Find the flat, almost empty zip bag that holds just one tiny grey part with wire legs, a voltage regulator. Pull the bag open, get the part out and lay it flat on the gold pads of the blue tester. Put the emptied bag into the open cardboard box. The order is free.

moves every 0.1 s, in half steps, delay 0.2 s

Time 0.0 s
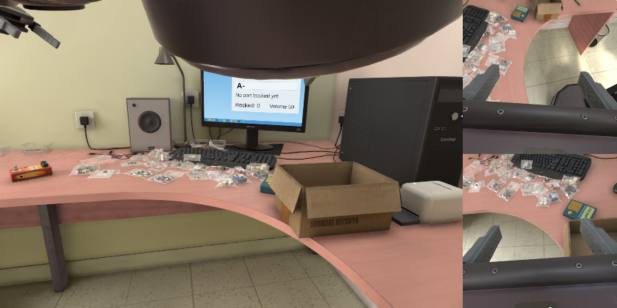C515 R520496377474560576596511525110e500485268 L377474426580558487489494401110e288448364

R498498498 L498498498
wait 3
R498502498 L498504496
R498512498e502514500 L498512496e500514500
R498524498e502528502 L496524498e502528500
R498534498e502538502 L496536498e502538502
R498544498e498542500 L498546498e500542502
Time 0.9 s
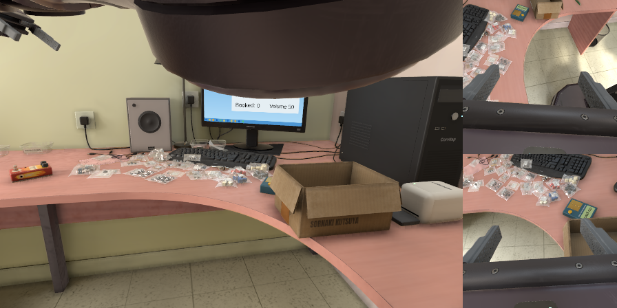C515 R520499377474560576596511525110e500488268 L377478425580558487489494401110e288452364

R498548498e498542498 L498548498e500544502
R498544498e500542500 L498544498e500544502
R496540498e500540500 L498540498e500542502
R498534498e502538502 L498536498e502538500
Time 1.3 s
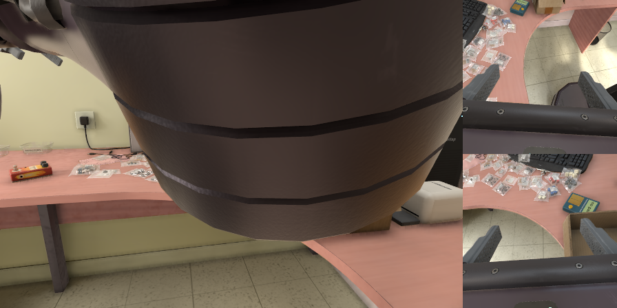C515 R520510377474560576596511525110e500498268 L377488426580558487489494401110e288461364

R498538498e502540502 L498538498e502540500
R498540498e502542502 L498540498e502542500
R498540498e502544502 L498542498e502542500
R498542498e500544502 L498542498e500544502
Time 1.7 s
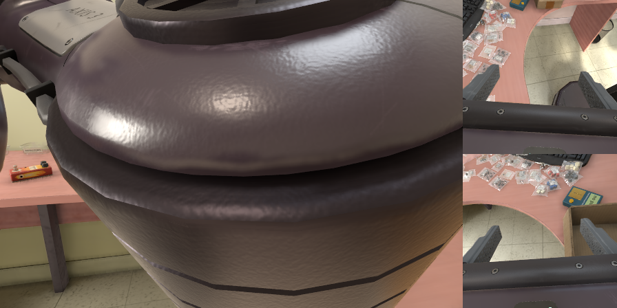C515 R520520377474560576596511525110e500507268 L377499426580558487489494401110e288471364

R498536498e502538502 L498536496e502538502
R498534498e502534500 L498534498e502536500
R498536498e502538500 L498538498e502538500
R498532498e504542502 L498534498e502538500
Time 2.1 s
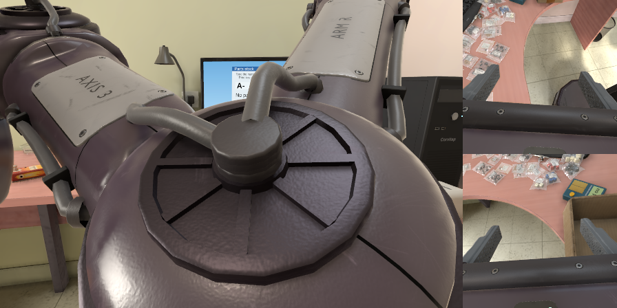C515 R520529377474560576596511525110e500516268 L377508426580558487489494401110e288479364

R498522498e506534505 L498522498e504530502
hold
R498500498
hold
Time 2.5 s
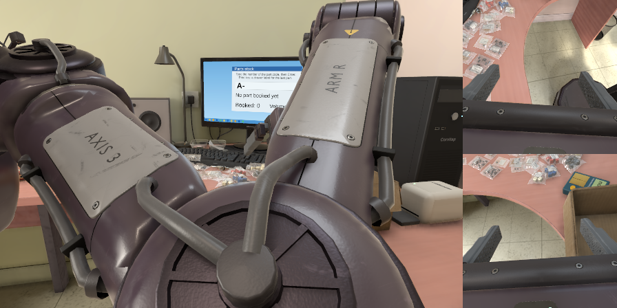C515 R520533377474560576596511525110e500523268 L377512426580558487489494401110e288486364

hold
L498502498
R498498500500500500460
R479502526500490498460e515480508
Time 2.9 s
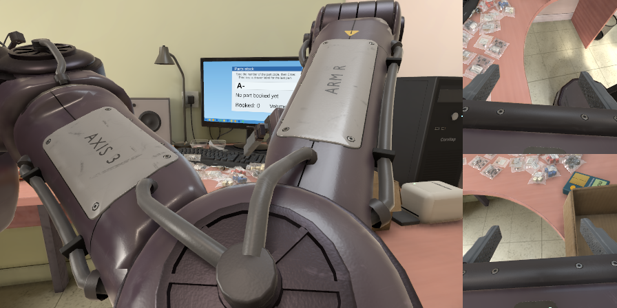C515 R520533377474560576596511525110e500522268 L377512426580558487489494401110e288486364

R453508559499478494460e537466526
R441510576497474494500
R441510578499474494460
R441510576499472494460
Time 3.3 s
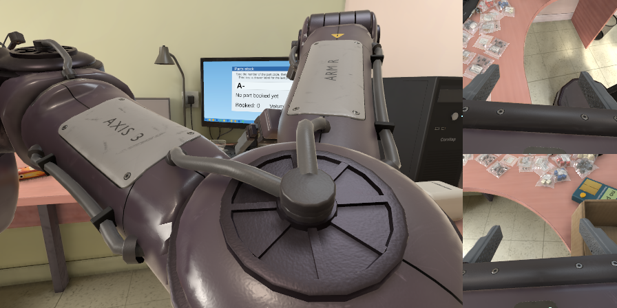C515 R512535388465562571592508538093e507517274 L377512426580558487489494401110e288486364

R441510574499472492460e553482580
R439510574499472492472
R441508576499474494500
R441510574499474494500
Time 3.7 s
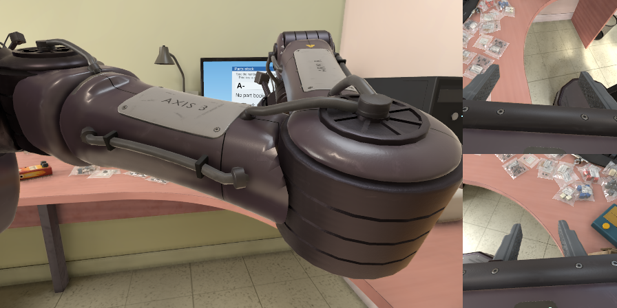C515 R499538406454565561582504557036e519512291 L377512426580558487489494401110e288486364

R441510574499472494500
R443510574499472494500
R443508574499474494500
R443508574499474492500
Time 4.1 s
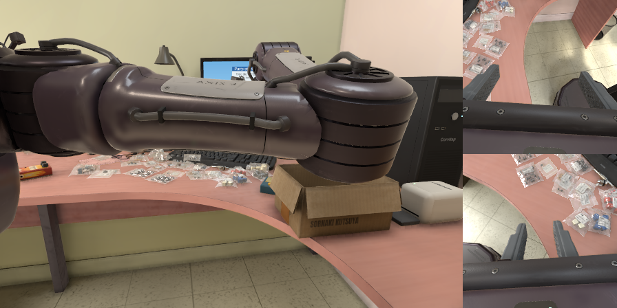C515 R486541423445568549568502573036e525506314 L377512426580558487489494401110e288486364

R443508574499472492500
R443510574497472494500
R441510574497474494500e466480623
R441510574499474492500e455472618
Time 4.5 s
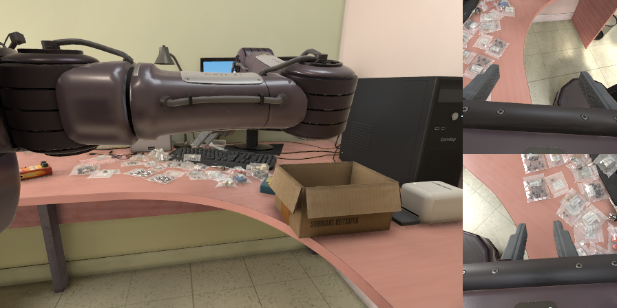C515 R473543440440572535551501586036e523503341 L377512426580558487489494401110e288486364

R446508572501474492500
R446516568499474494500
R449528563499474494500
R454544553500484496500
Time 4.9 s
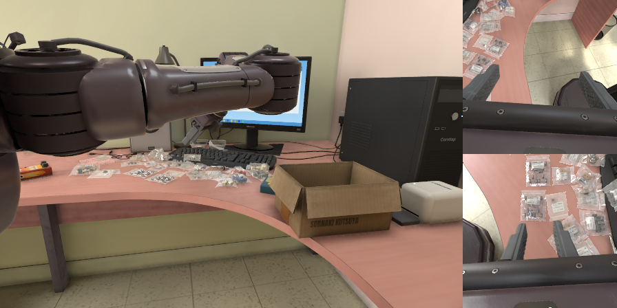C515 R461547457438575521532500595036e510497366 L377512426580558487489494401110e288486364

R457558545500496498500
R462570536
R464578530
R478554518
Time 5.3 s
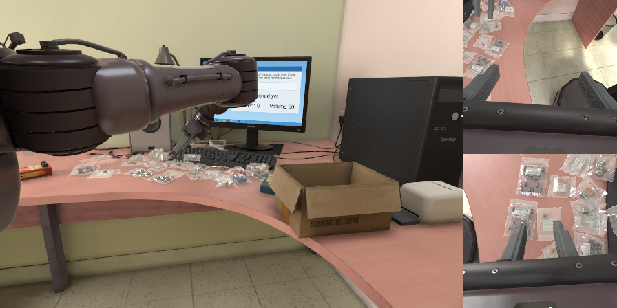C515 R451560468438577516524500597036e497499380 L377512426580558487488494401110e288486364

R491518505
R498498498 L498498496
hold
hold
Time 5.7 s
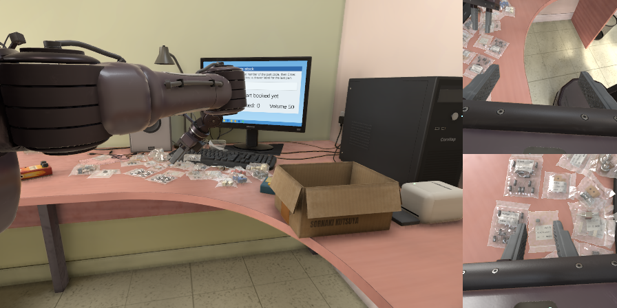C515 R448567470438577516525500597036e494502382 L377512426580558487489494401110e288486364

hold
hold
R496498496
R497496494
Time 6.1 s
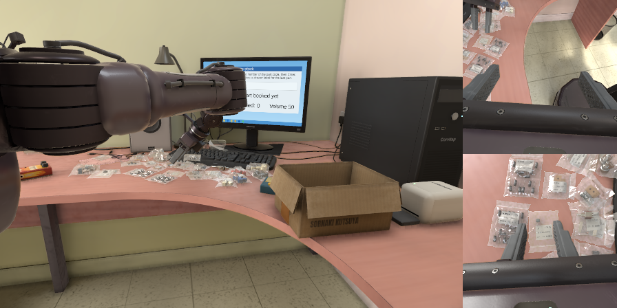C515 R448567470438577516525500597036e494502382 L377512426580558487489494401110e288486364

hold
hold
hold
hold
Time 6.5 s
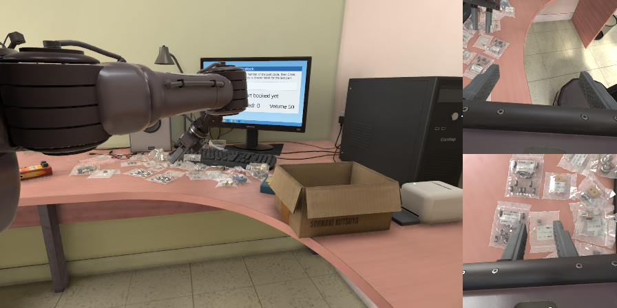C515 R448567470438577516525500597036e494502382 L377512426580558487488494401110e288486364

hold
R498500498500500500492
R498510498
R496522496
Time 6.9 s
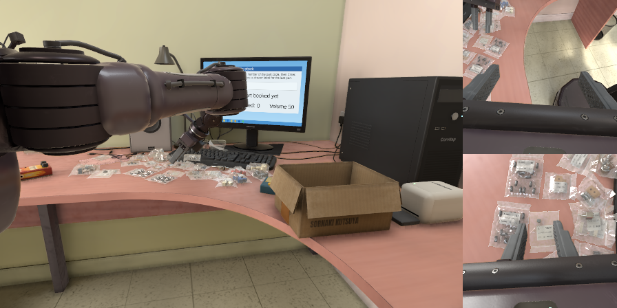C515 R448567470438577516525500597036e494502382 L377512426580558487489494401110e288486364

R496528496
R496528498
R496526498
R496524496
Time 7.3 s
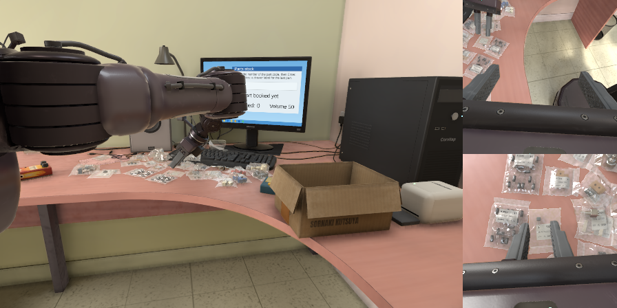C515 R448573470438576516525500597028e494505383 L377512426580558487489494401110e288486364

R498514496
hold
hold
hold
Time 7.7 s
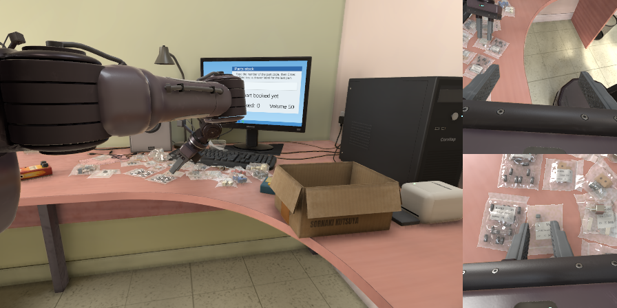C515 R447576470438576516525500597028e494507383 L377512426580558487489494401110e288486364

hold
hold
R498504496
R499510494
